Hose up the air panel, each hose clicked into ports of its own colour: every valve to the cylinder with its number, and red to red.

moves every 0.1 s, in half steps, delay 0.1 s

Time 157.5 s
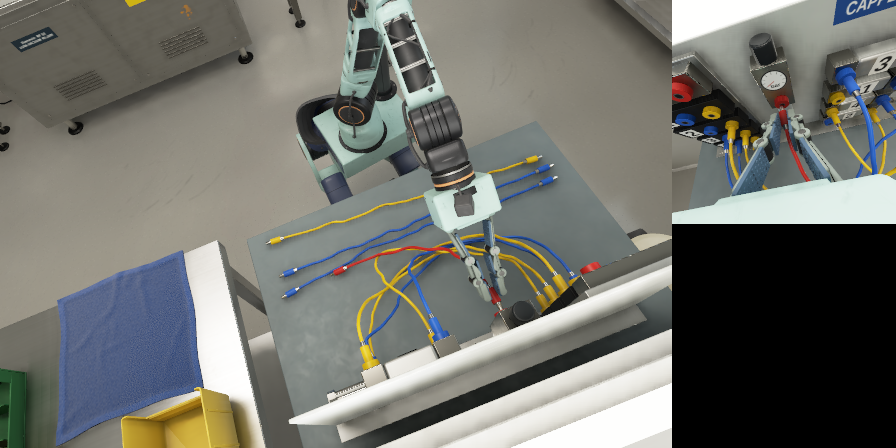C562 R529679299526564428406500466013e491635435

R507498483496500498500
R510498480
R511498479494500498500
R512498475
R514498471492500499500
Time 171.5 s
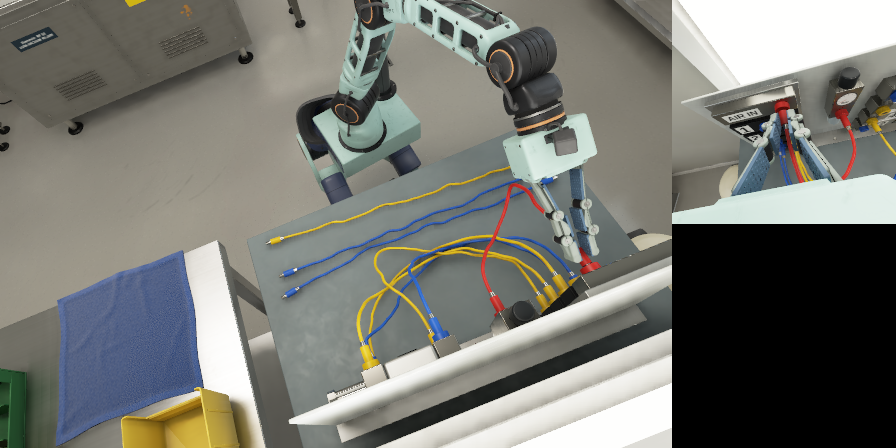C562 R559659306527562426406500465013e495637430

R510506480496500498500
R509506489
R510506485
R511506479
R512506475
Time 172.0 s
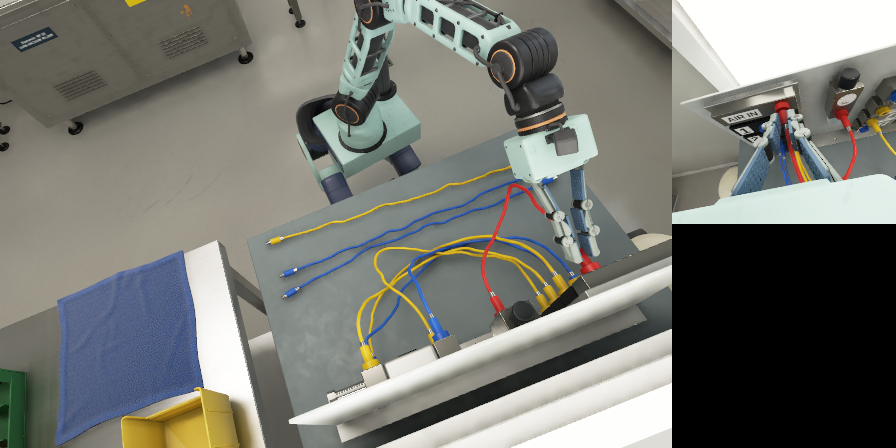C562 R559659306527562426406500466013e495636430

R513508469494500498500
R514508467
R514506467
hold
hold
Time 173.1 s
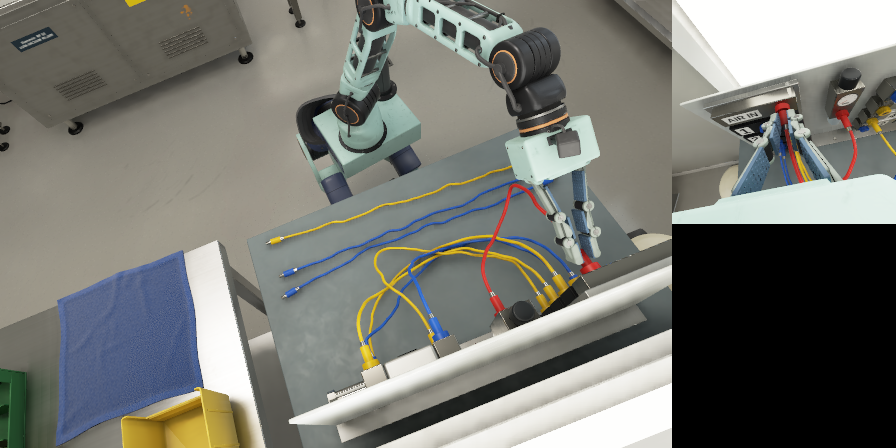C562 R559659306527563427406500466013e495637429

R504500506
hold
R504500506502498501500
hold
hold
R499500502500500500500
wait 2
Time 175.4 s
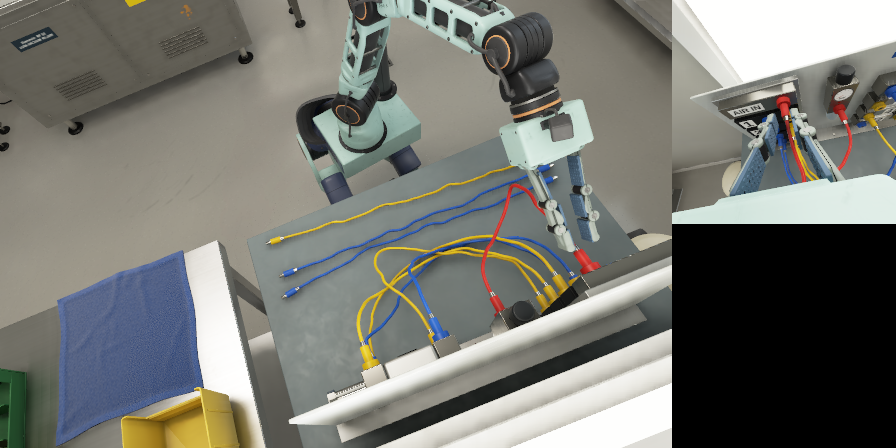C562 R558656313528563428407501464024e490634434

R469488597506490502500
R469492604507488503500
R470494606507488503500
R475502604507484503500
R483514601509476506500
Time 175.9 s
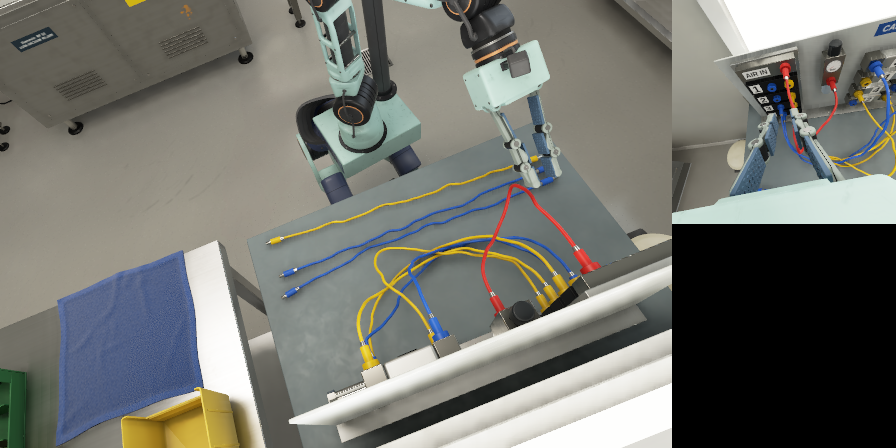C562 R550653340534566433410501456024e465631446

R492528588510470506500
R506538571510466506500e444510499
R515548554509464506500
R520552541507462505500
R525554529506462507500
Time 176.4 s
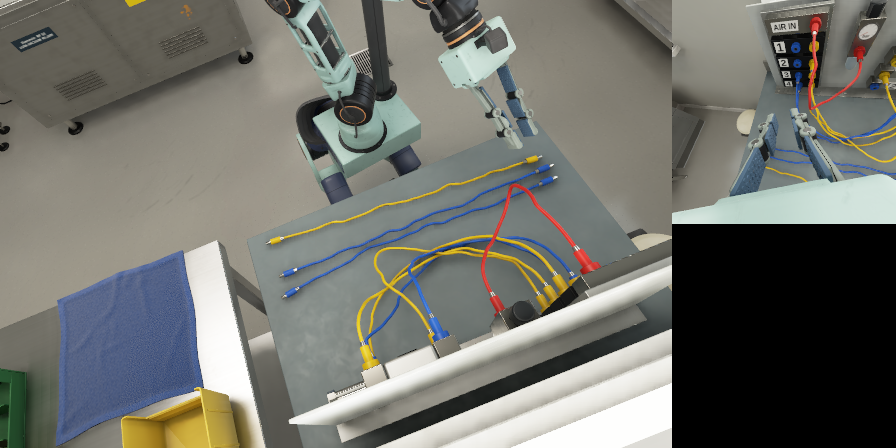C562 R549661362547572449426500432024e447633448

R526552521506462507500
R530556517506462507500
R529556514505464504500
R531558515504464506500
R531556515502462505500
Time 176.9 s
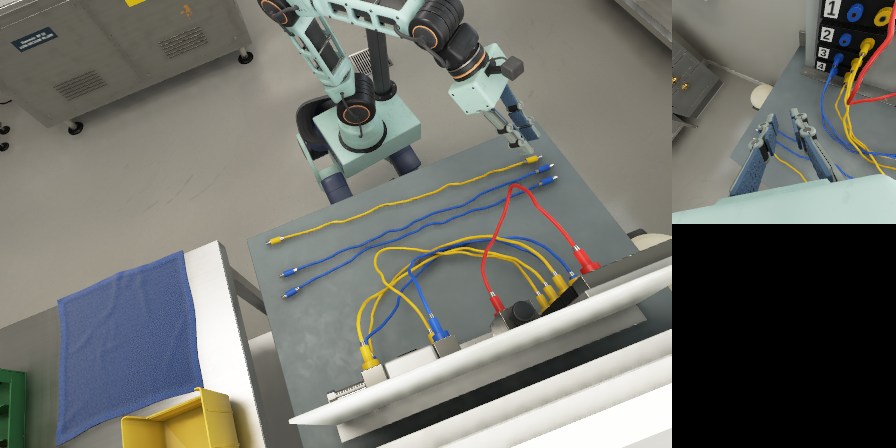C562 R556676368558576471454501411024e446634442

R531554515502462505500
R531556515501464507500e541496474
R531558515501464507500
R530558517501464507500
R523540514500470506500e595490532
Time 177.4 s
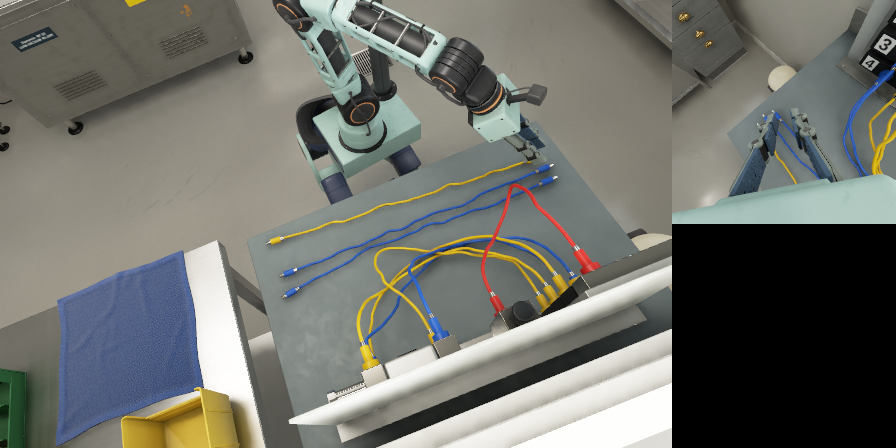C562 R564692372559580494488501401024e457633435

R515524510498478504500e607492556
R513522505499486502500
R513528501501488503500
R515524506499486502500
R510520506499486502500
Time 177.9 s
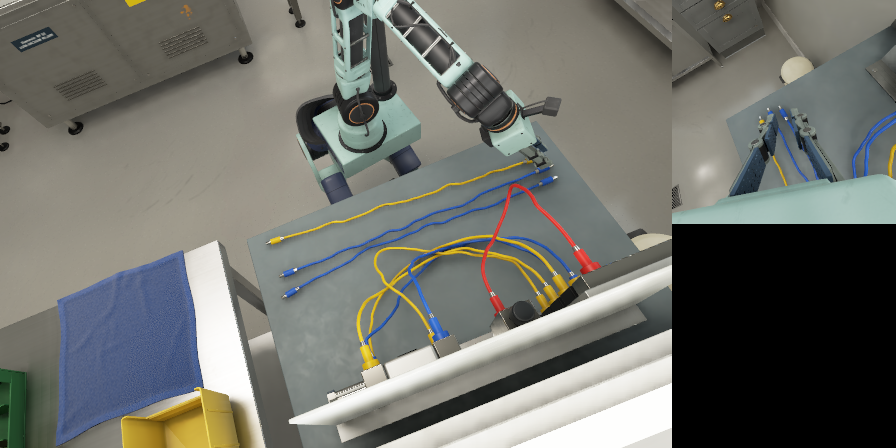C562 R569700375556583505508501400024e482632444

R517534507499480502500
R526548511498474504500
R527552513498474504500
R525548512498476504500
R520540510499482502500
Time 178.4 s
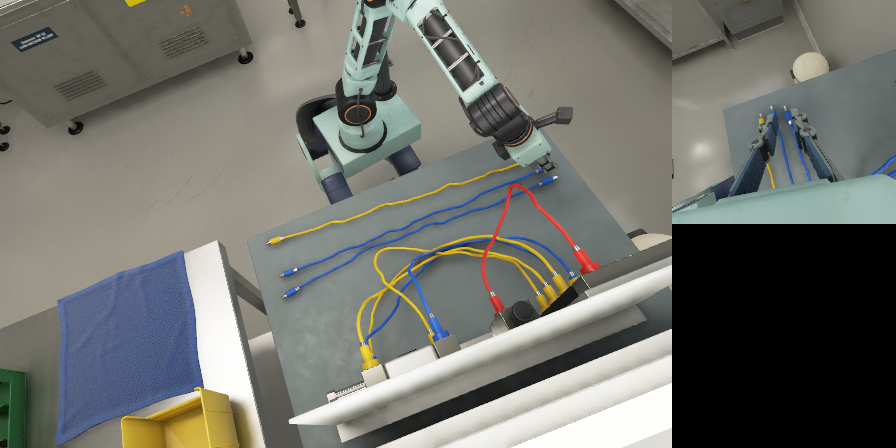C562 R575711377552584515528500404024e498636443

R517534507500490500500e535514495
R507518503500496500500
R502506501500498500500
hold
hold
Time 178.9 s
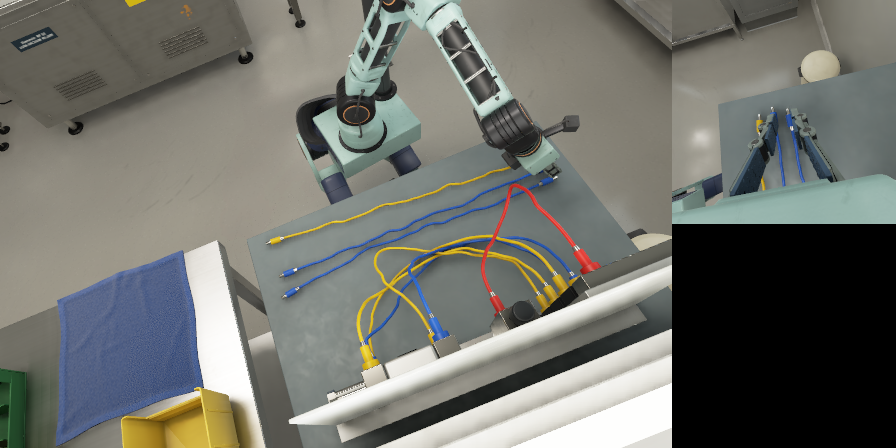C562 R578718379549585520537501407024e506639442

R501506498502500494500
R499516497505502487500
R498524495508502480500
R500528496508502475500
R500534496508502475500
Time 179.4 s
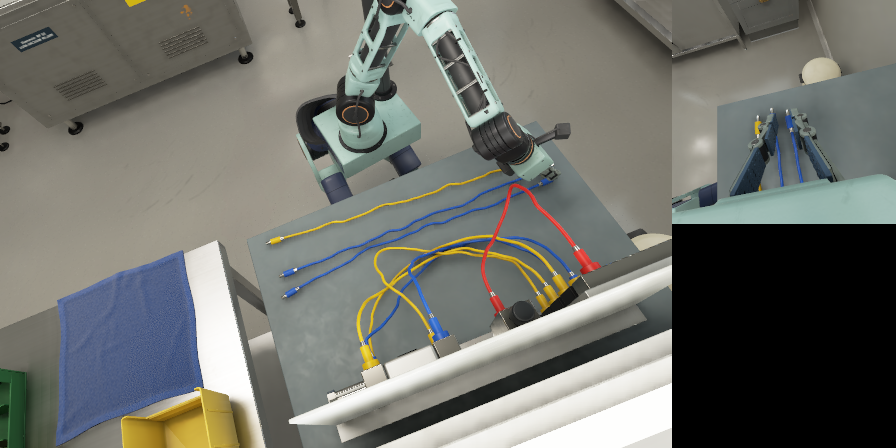C562 R578721378557579523536501407024e505639439

R499534497508502480500
R497532497506500485500
R499528497503500488500
R500520500503500493500
R500514500502500496500
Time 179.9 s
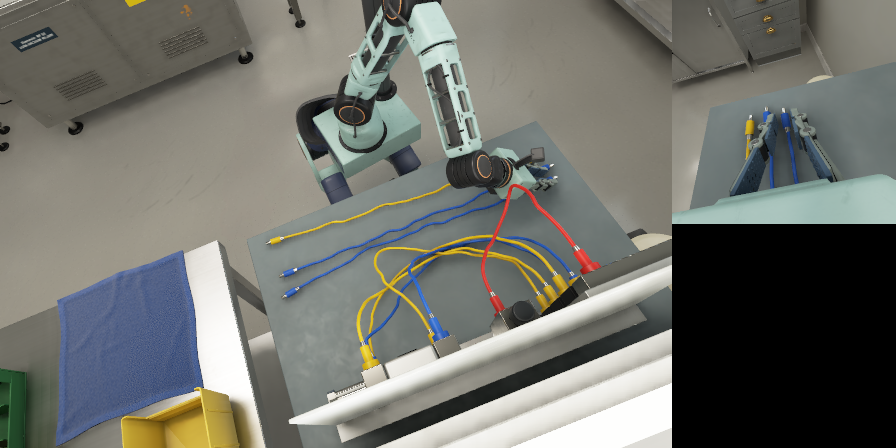C562 R577730377570566527535500406024e508641433

hold
R498502499
hold
R500500500500500500476
hold
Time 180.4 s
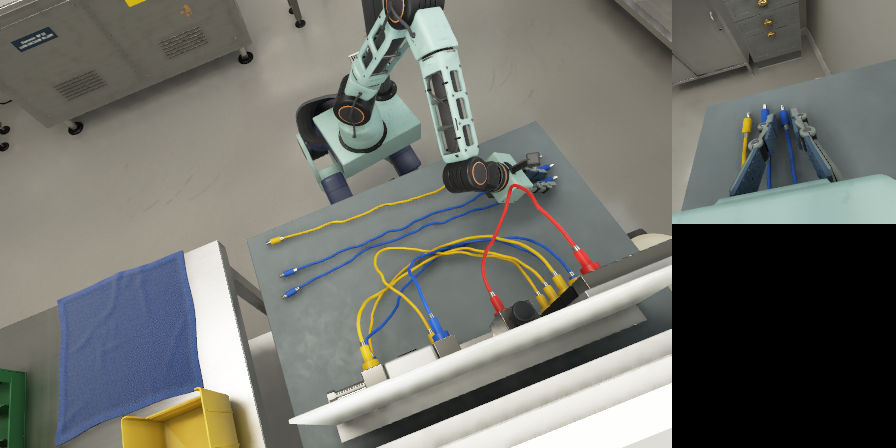C562 R577732377572564527535500406024e509642432

hold
hold
hold
hold
hold
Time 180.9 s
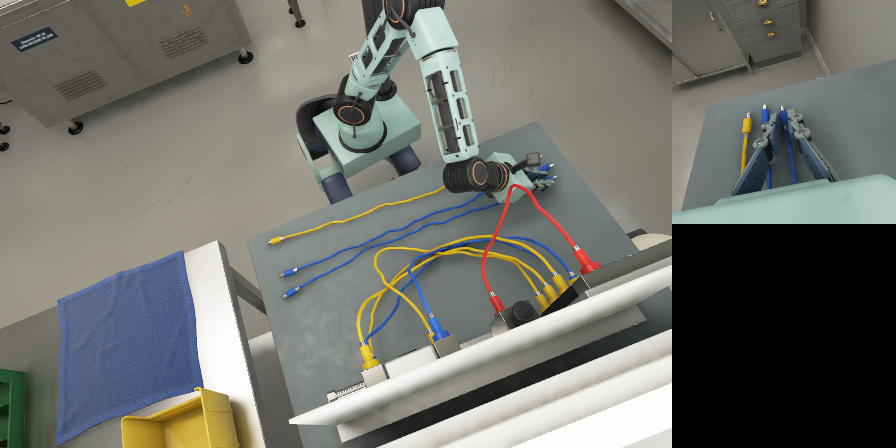C562 R577732377572564527535500406013e509642432

hold
R500484500
R499464497500502500500e486490514
R496446488500512500500e469484522
R496440479500520500500e453476526
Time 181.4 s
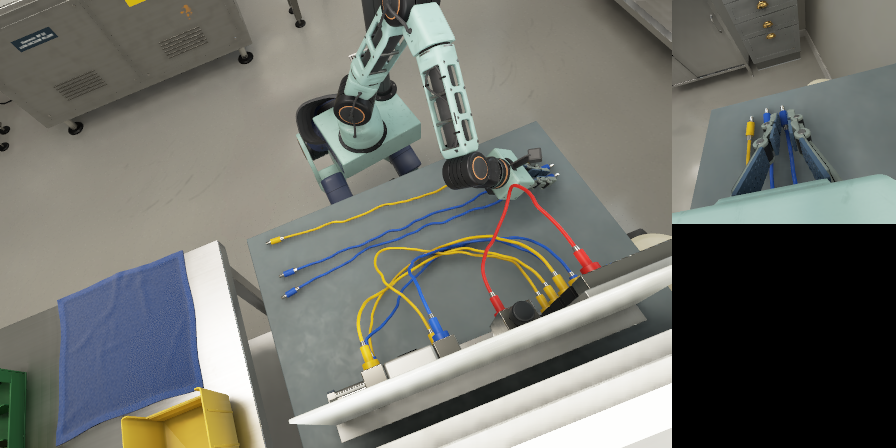C562 R577727377572565526534500406013e507641433

R493442469500530500500e446474526
R494454463500536500500
R494462461501538498500
R492466460501538498500
R492468460500538500500
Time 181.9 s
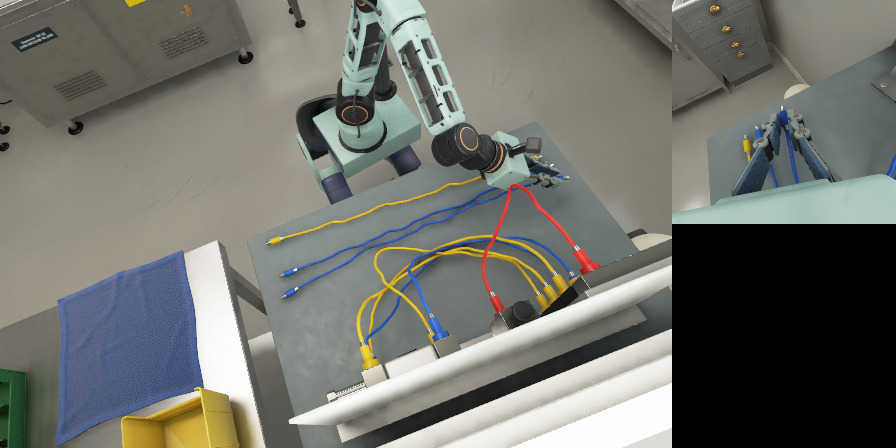C562 R576713367577564503503500400013e493634440

R494468461499538502500
R494468461499538502500
R492468460500538500500
R492468460500538500500
R494468461500538500500
